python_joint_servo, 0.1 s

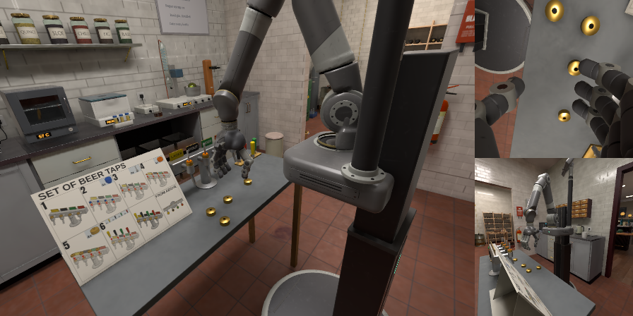R joints -23 17 2 136 -9 31 2, 390 149 980, 0 0 -100, 96 28 0, 65, tips 0 -51 176, 30 39 178, 0 38 178, -30 38 178. Torso joints 847. Base. Camera -190 668 1392, 66 -62 -42, -70 -71 -6
arm.servo_j([-0.398, 0.296, 0.031, 2.382, -0.165, 0.539, 0.029])
arm.gripper.move(0.065)
arm.move_thumb(0.000, -0.051, 0.176)
arm.move_index(0.030, 0.039, 0.178)
arm.move_middle(0.000, 0.038, 0.178)
arm.move_ring(-0.030, 0.038, 0.178)
torso.move(0.847)
base.move(0.000, 0.000, 0.000)

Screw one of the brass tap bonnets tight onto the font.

arm.servo_j([-0.410, 0.393, 0.120, 2.392, -0.246, 0.419, -0.176])
arm.gripper.move(0.053)
arm.move_thumb(0.000, -0.039, 0.176)
arm.move_index(0.030, 0.036, 0.178)
arm.move_middle(0.000, 0.036, 0.178)
arm.move_ring(-0.030, 0.036, 0.178)
